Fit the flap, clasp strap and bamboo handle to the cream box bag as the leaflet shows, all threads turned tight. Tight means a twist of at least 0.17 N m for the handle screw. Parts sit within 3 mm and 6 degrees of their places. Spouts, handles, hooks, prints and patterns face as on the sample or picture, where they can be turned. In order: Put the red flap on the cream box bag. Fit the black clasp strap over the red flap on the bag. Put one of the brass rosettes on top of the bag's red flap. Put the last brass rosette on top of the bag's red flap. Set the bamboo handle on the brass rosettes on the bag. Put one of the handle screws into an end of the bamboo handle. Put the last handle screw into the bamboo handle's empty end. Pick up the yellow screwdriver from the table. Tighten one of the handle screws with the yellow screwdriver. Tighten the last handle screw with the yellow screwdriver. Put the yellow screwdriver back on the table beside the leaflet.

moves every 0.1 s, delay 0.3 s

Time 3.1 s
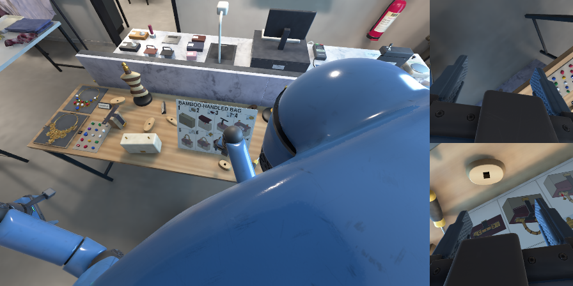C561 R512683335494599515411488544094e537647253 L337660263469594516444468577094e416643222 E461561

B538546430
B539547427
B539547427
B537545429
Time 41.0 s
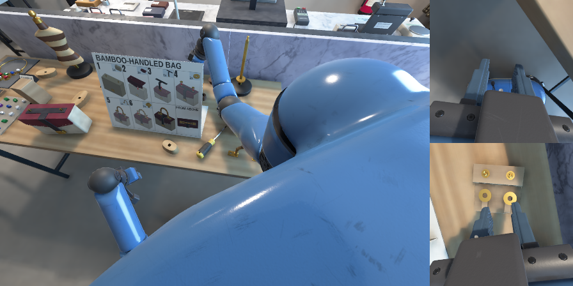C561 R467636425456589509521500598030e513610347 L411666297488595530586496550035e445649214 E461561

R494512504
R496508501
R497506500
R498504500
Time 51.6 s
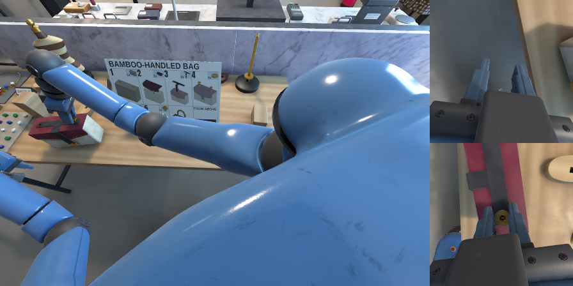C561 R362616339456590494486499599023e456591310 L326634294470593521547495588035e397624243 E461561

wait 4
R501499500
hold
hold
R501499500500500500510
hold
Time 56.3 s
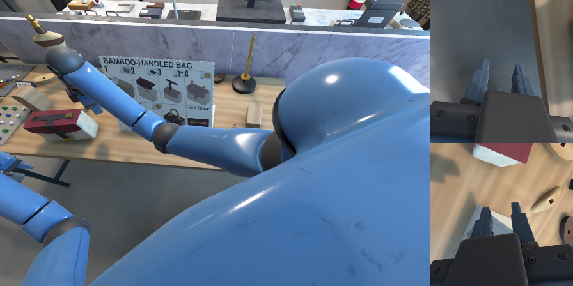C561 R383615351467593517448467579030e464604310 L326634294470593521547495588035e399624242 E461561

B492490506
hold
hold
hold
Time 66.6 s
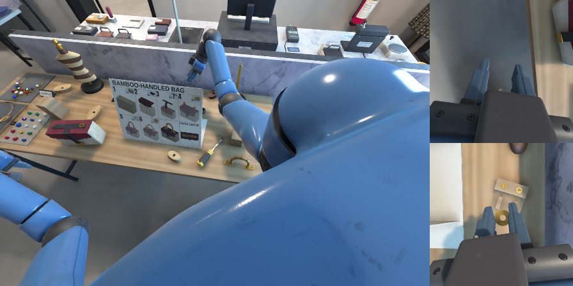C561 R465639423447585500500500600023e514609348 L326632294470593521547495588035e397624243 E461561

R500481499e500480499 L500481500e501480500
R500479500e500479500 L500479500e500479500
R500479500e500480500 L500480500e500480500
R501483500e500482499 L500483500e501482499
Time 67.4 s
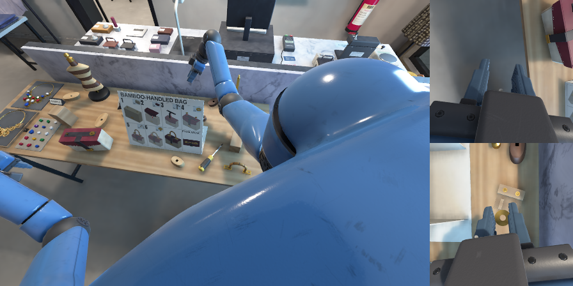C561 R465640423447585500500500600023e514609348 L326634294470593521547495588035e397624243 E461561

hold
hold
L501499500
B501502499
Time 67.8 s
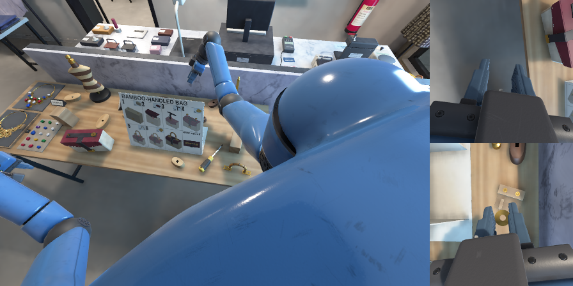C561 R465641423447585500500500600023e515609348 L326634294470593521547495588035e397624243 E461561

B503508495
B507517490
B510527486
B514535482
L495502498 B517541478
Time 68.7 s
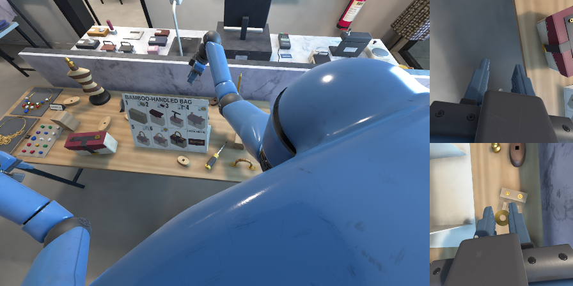C561 R464641423447585500500500600023e513609347 L326634294470593521547495588035e394624243 E461561

B526562466
B526563465
B527563465
B526561467
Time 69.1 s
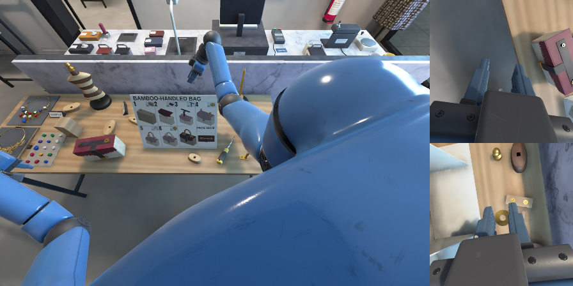C561 R464641423447585500500500600023e514609347 L326634294470593521547495588035e397624243 E461561

B525558468
B523554470
B521550472
B518544476
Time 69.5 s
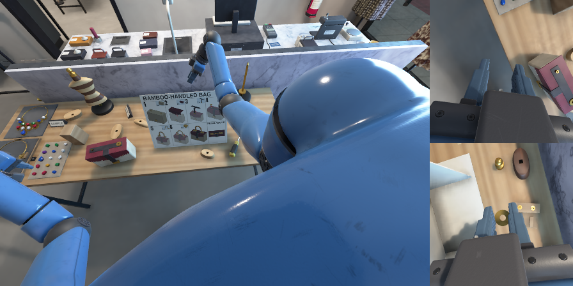C561 R465641423447585500500500600023e515609348 L326634294470593521547495588035e398624243 E461561

B515538479
B512531483
B509523487
B506514492
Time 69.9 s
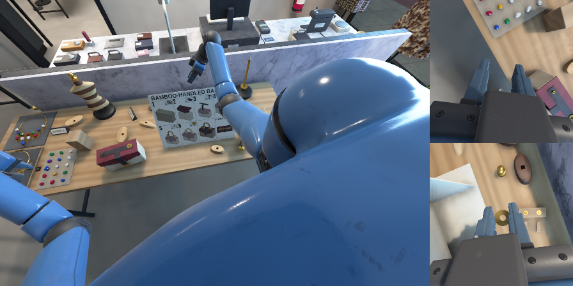C561 R465641423447585500500500600023e514609347 L326634294470593521547495588035e396624243 E461561

B503506497
hold
hold
hold
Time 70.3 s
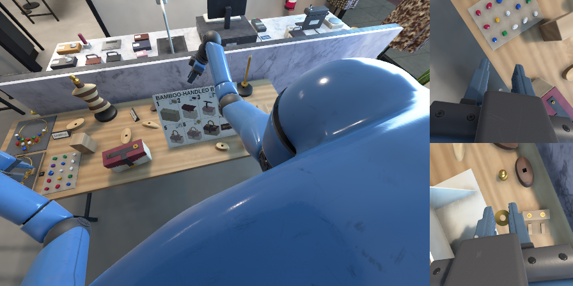C561 R465641423447585500500500600023e515609348 L326634294471593521547495588035e398624243 E461561

hold
hold
hold
hold
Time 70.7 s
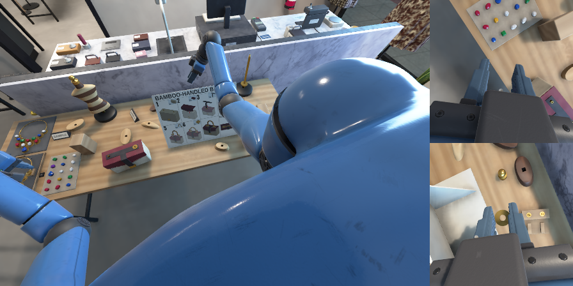C561 R464641423447585500500500600023e514609347 L326634294470593521547495588035e396624243 E461561

hold
hold
R491499497501500498500
R479498494503499495500
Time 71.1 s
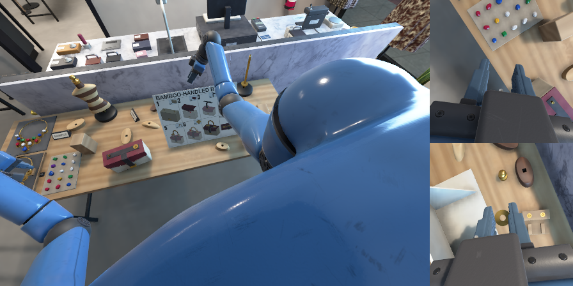C561 R465641423447585500500500600023e515609348 L326634294470593521547495588035e397624243 E461561

R465496491505499492500
R455495489507499491500
R450494486508498490500
R448492485508498490500
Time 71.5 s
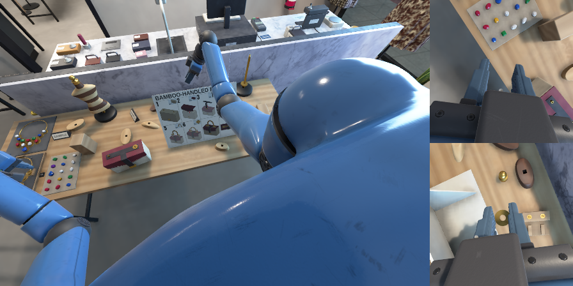C561 R456640421453588503499496600023e508609346 L326634294470593521547495588035e397624243 E461561

R448491483508498492500
R449491480508498493500
R451491476507498493500
R453491472507497494500
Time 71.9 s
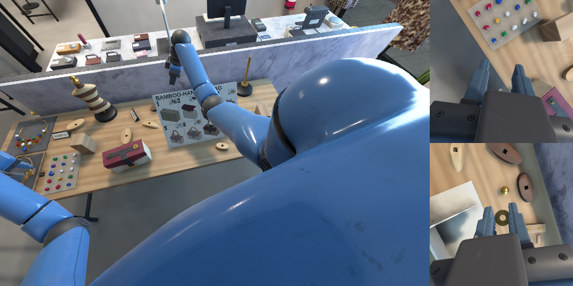C561 R436638416465593512496486599023e493605341 L326634294470593521547495588035e397624243 E461561

R458494465506496495500
R463497458504496497500
R470502452502495498500
R476506448500495500500
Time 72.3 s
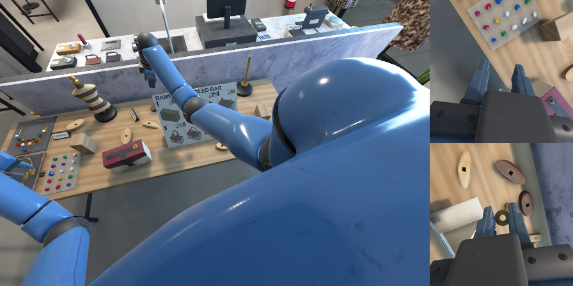C561 R415634404473594521490476597023e479603333 L326634294470593521547495588035e397624243 E461561

R480511446498495501500
R482515446497494502500
R482518446495494504500
R480519446493494505500
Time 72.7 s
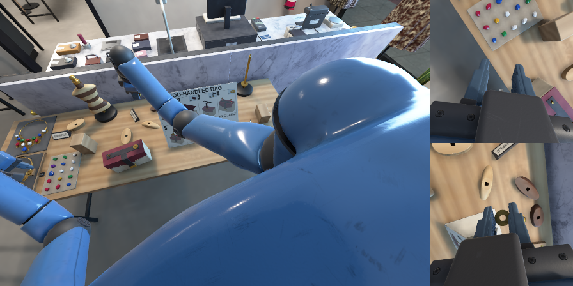C561 R402636383474594521483474595023e475611321 L326634294470593521547495588035e397624243 E461561

R476519448491493506500
R472519449490492507500
R470519450489492507500
R469518451488493507500
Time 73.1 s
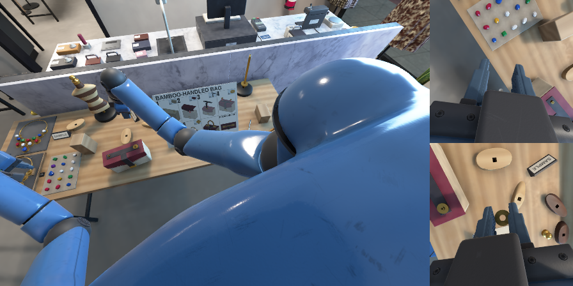C561 R393644359467594511475480595023e475619311 L326634294470593521547495588035e397624243 E461561

R470516455489493507500
R472514460490494507500
R479509470492495506500
R486505481494497504500
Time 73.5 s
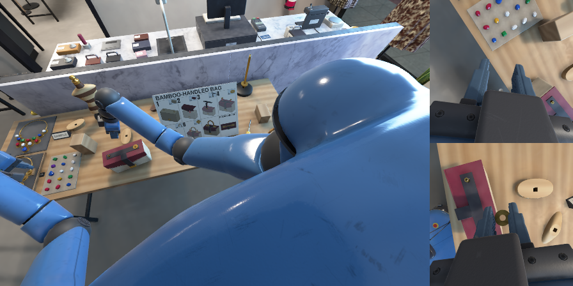C561 R379653335456589489465494593023e473620306 L326634294470593521547495588035e397624243 E461561

R493502491497498503500
hold
R501500500500500500500
hold
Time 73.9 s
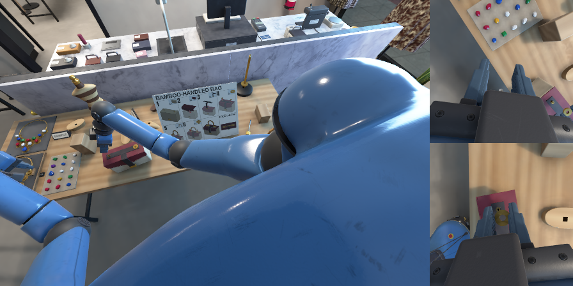C561 R372656326452585479460500592023e471619304 L326634294470593521547495588035e397624243 E461561

R500501500
R499508498
R498517495
R499519495500501500500
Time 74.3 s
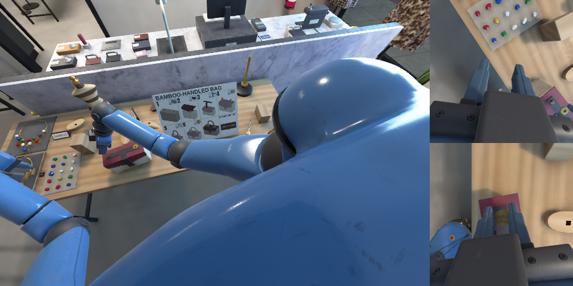C561 R372656326451585479460500592023e471619304 L326634294470593521547495588035e397624243 E461561

R500516496
R500512498
R500508499
R500505500
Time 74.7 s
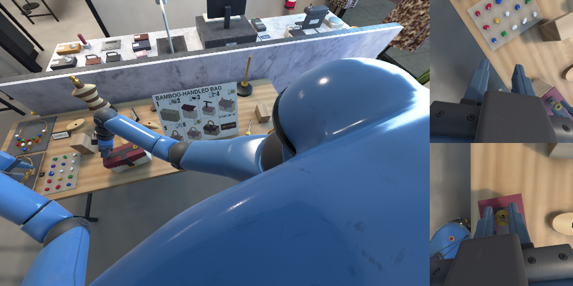C561 R371663324451585479461500592023e472620302 L326634294470593521547495588035e397624243 E461561

R501505500
hold
hold
hold
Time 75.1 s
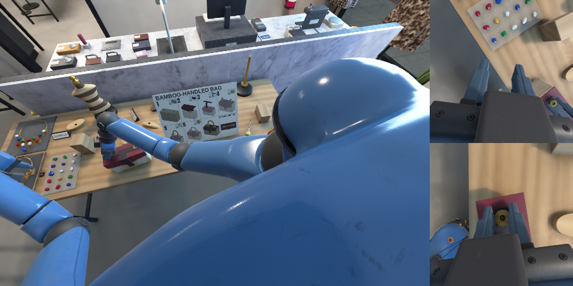C561 R371667324451585479461500592023e472620302 L326634294470593521547495588035e397624243 E461561

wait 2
R500499500501500500510
hold
R501500500500500500500
hold
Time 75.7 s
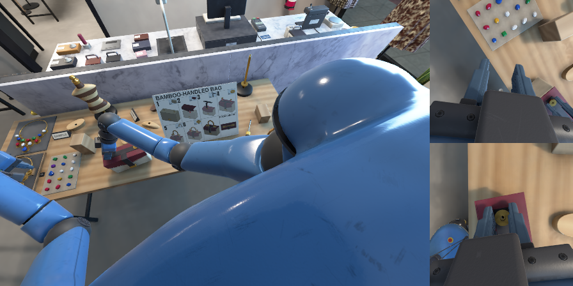C561 R371667324451585480461499592023e472621302 L326634294470593521547495588035e397624243 E461561

R502495500
R504487501
R506483503
R507483503
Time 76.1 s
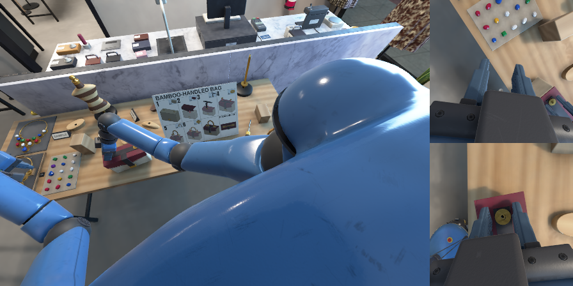C561 R371666324451585479461500592033e472621302 L326634294470593521547495588035e397624243 E461561

R506488502
R504494501
hold
hold
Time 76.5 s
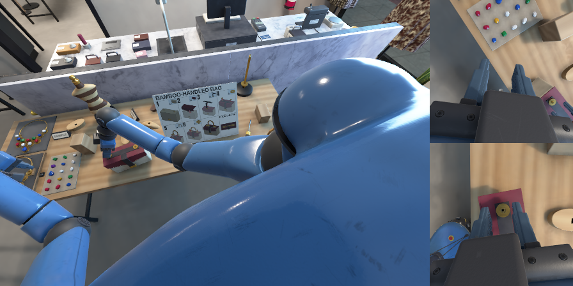C561 R374660325451585480461500592033e474622303 L326634294470593521547495588035e397624243 E461561

hold
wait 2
R499500500
hold
R500499499
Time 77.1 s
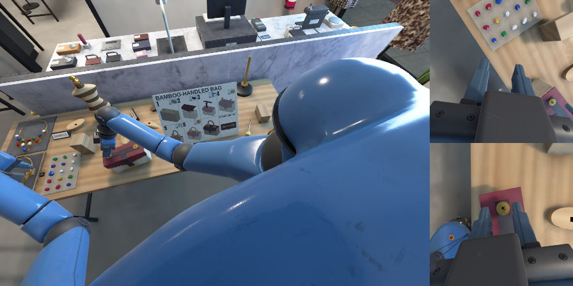C561 R374660325451585479461500592033e474622303 L326634294470593521547495588035e397624243 E461561

hold
hold
R511499503502501499500
R524499506505502497500
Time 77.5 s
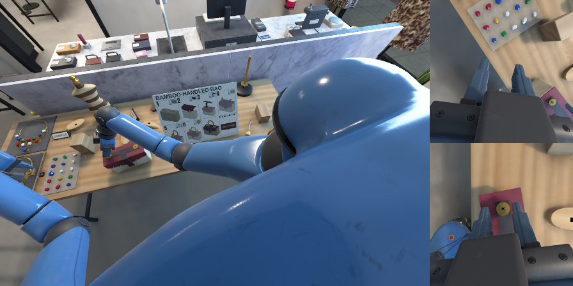C561 R374659325451585479461500592033e474622303 L326634294470593521547495588035e397624243 E461561

R538498510508503495500
R549497512509503494503
R557498513510504494500
R560499514510504494505
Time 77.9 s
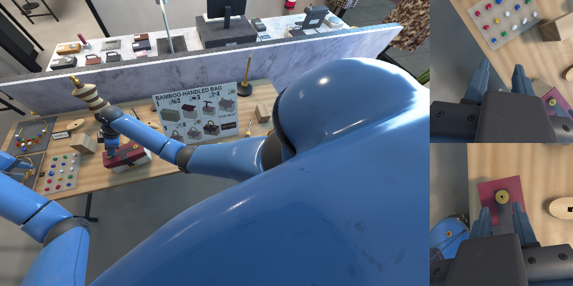C561 R386659328455589489464494593033e480628301 L326634294470593521547495588035e397624243 E461561

R560499515509504493500
R560500515509504493500
R560502514508504494500
R560503514507504495503
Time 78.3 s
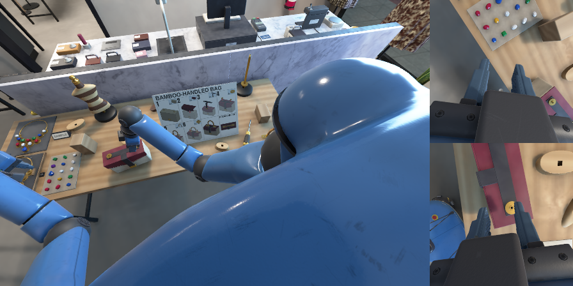C561 R412658334463593504468483593038e494638296 L326634294470593521547495588035e397624243 E461561

R560504514506504495500
R560504514506503495500
R560504514505503495500
R560505514504503495500
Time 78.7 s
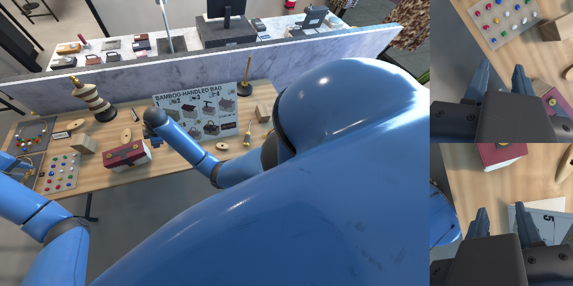C561 R438659340470594516472476593041e509645291 L326634294470593521547495588035e397624243 E461561

R560505513504503496500
R560505513504503496500
R560504513504504495500
R560504514504504495500
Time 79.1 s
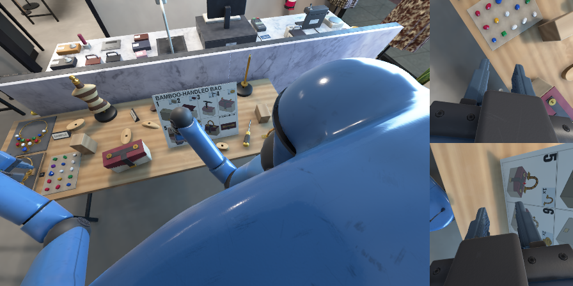C561 R461661345476595522474472593041e523648284 L326634294470593521547495588035e397624243 E461561

R560504514503503495500
R560504513503503495500
R560503513502503494500
R561503513502503493500
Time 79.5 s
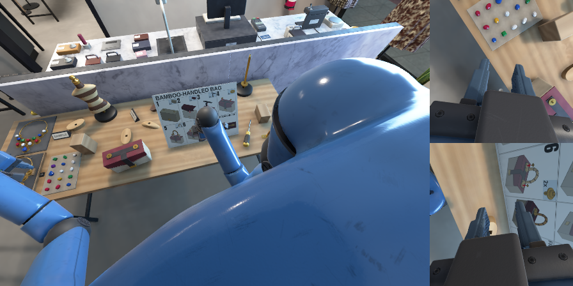C561 R487663351483595528477469592041e531649276 L326634294470593521547495588035e397624243 E461561

R561504513502504493500
R561504512501504493500
R561504512499503492500
R562504513498503491500
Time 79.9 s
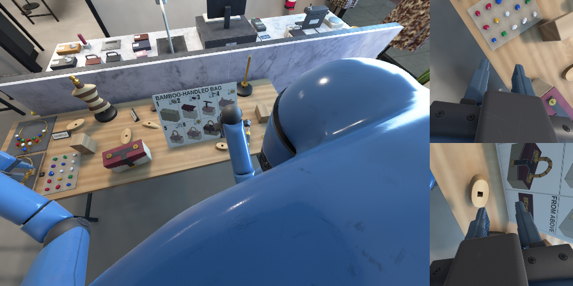C561 R513664356492595531479468592041e533649271 L326634294470593521547495588035e397624243 E461561

R562504513498504491500
R562504512497504491500
R562504511495504491500
R562504511494504491500
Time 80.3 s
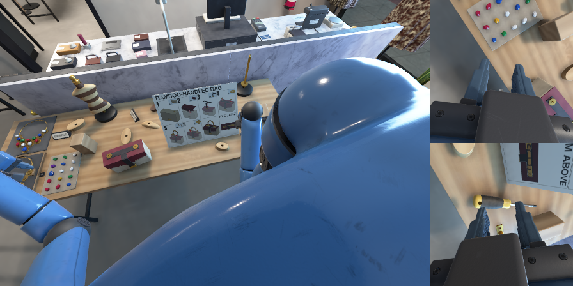C561 R540666361505596529480472594041e533649275 L326634294470593521547495588035e397624243 E461561

R562504511493504491500
R561503511491504492500
R558502510491504492500
R552502508491503493500
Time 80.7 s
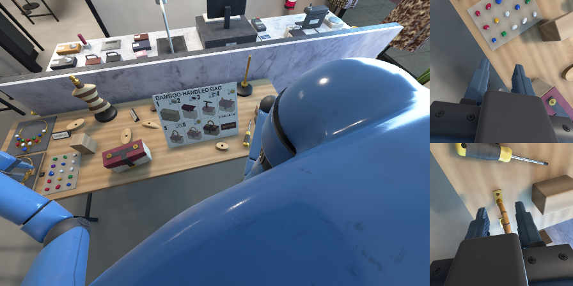C561 R570668366519596518484485598041e536649286 L326634294470593521547495588035e397624243 E461561

R540501506493502495500
R527500504495502496500
R514500502
R504499501499500499500
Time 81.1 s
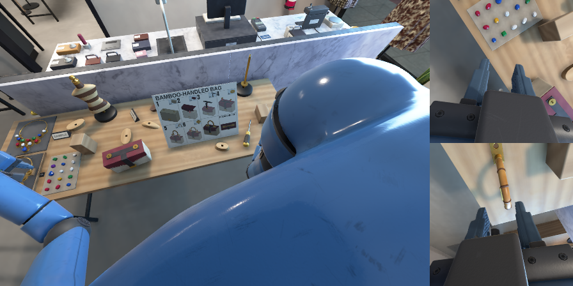C561 R588669369527596506487497599041e543646298 L326634294470593521547495588035e397624243 E461561

hold
R500500500
hold
hold
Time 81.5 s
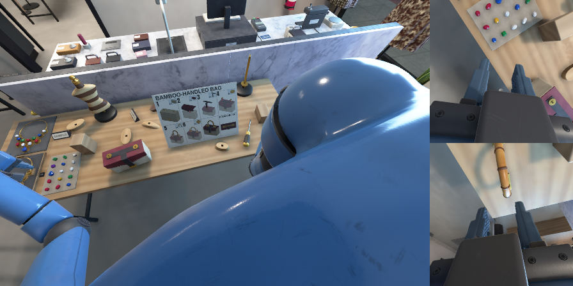C561 R592669370529596503488500599041e545645301 L326634294470593521547495588035e397624243 E461561

hold
R500500500
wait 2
R494506503
R488513505
R488518505500499500500
R492522504
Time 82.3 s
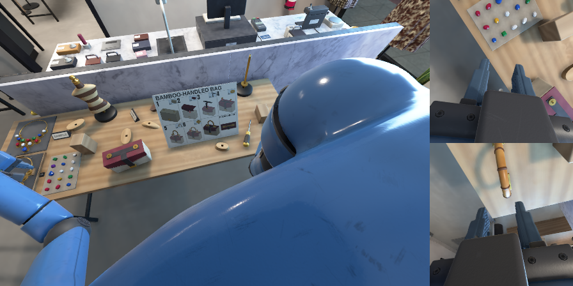C561 R591669370529596504488500599041e544645301 L326634294470593521547495588035e397624243 E461561

R499524503
R504523502
R506520501
R506517500
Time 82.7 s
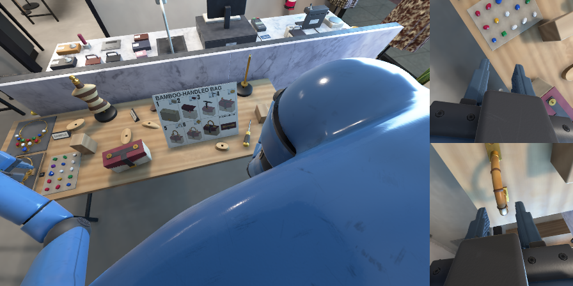C561 R587679372529596504487500599041e542646298 L326634294470593521547495588035e397624243 E461561

R505513500
R503508500
R501503500
R500501500
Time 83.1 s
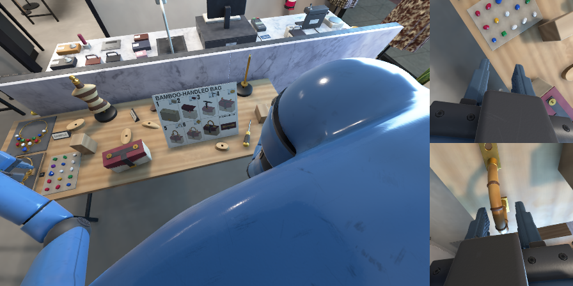C561 R589687372529596503487500599041e542646298 L326634294470593521547495588035e397624243 E461561

hold
R500500500500500500460
hold
hold
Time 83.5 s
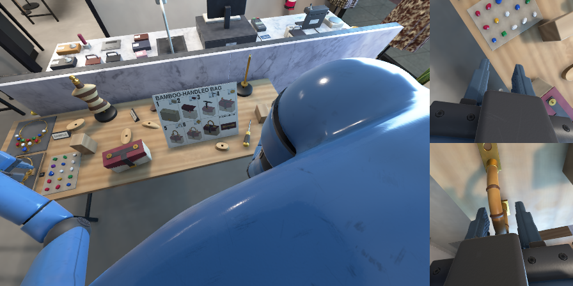C561 R590688372529596504487500599041e542646298 L326634294470593521547495588035e397624243 E461561

hold
hold
hold
hold
hold
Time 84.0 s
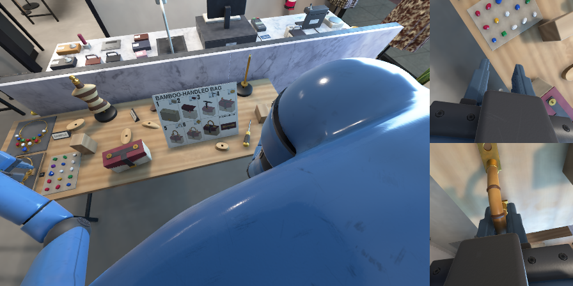C561 R590688372529596504487500599017e542646298 L326634294470593521547495588035e397624243 E461561

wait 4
R500499499
hold
R500499500
hold
hold
R499490499
R496480498501501501500
R483474494506508504500
R467472489512516507500
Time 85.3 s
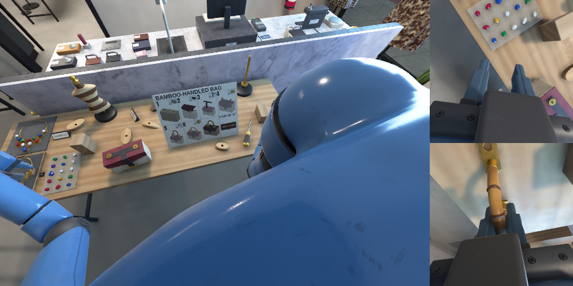C561 R589685372529596504487500599017e542646297 L326634294470593521547495588035e397624243 E461561

R455472485514521509500
R449474484513523511500
R446478485512523512500
R444482487511522512500
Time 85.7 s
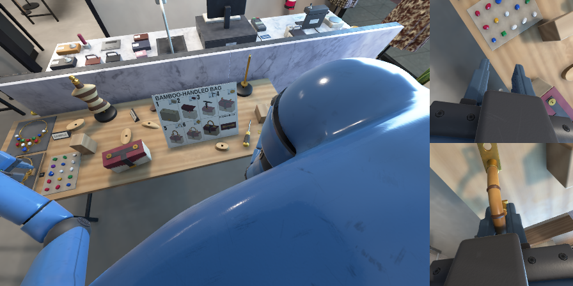C561 R577675368522597513508485599017e538648291 L326634294470593521547495588035e397624243 E461561

R442487488510521513500
R440491488508520514500
R440493488507519514500
R439495489506518515500
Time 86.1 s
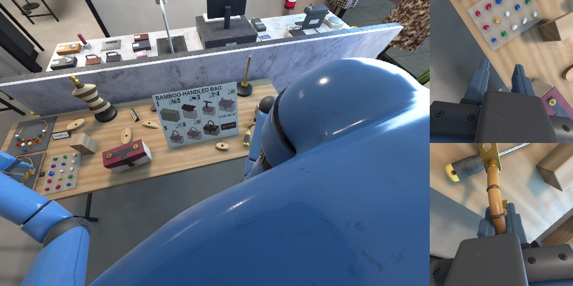C561 R553667362512596524543473586017e534649280 L326634294470593521547495588035e397624243 E461561

R439497489504518515500
R439497489502518516500
R439497488501518516500
R439497487500518516500
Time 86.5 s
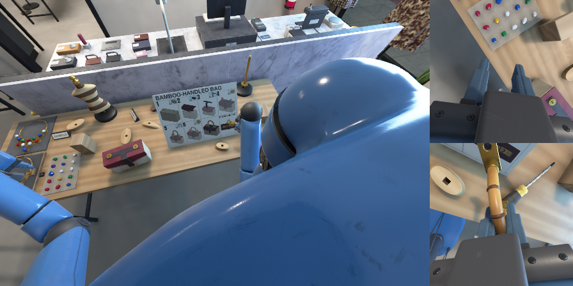C561 R526664357500595531570478568017e533649271 L326634294470593521547495588035e397624243 E461561

R439496486498517516500
R440494484496517516500
R441493483495518516500
R441492482494518515500
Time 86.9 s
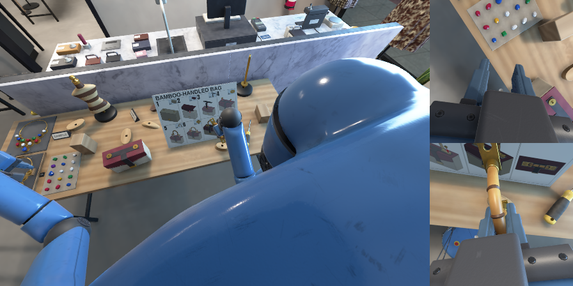C561 R500663352487594533589496546017e534649270 L326634294470593521547495588035e397624243 E461561

R441490481493519514500
R442490480491519514500
R442489479489519513500
R443489478488519512500
